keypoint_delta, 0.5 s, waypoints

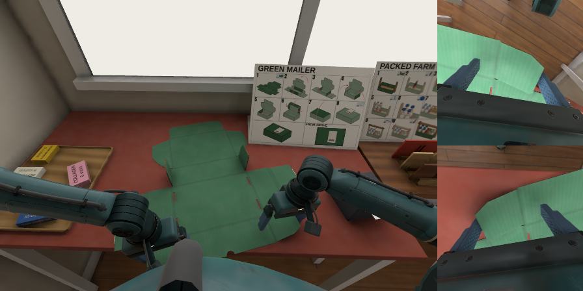R 171 547 256, -15 99 -5, -96 -16 -23, 104. L -131 547 181, 14 99 3, -96 15 -23, 104. Base. Head -8 44. Camera 571, 0 70 72, 100 0 0

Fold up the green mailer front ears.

R499471499481506497484488498 L501472501519505505516487504 B499500500 E499500
